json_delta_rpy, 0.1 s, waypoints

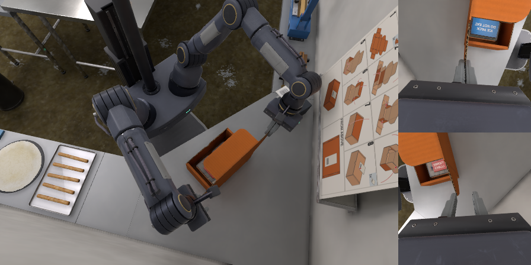R 579 -203 225, 4 34 -94, 99 -16 -2, 32. L 552 151 185, 1 -34 -94, -100 -7 1, 2. Base. Camera 649 -256 948, -32 26 -91, 66 75 -2

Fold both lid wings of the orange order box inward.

{"right": {"position": {"x": -18.0, "y": -0.4, "z": -0.7}, "rotation": {"roll": 0.2, "pitch": 0.5, "yaw": -5.5}}, "left": {"position": {"x": 0.1, "y": -0.1, "z": 0.1}, "rotation": {"roll": 0.2, "pitch": 0.4, "yaw": 0.0}, "grip": 0.00}, "base": {"forward": 0.0, "left": -0.1, "turn_left": 0.0}}
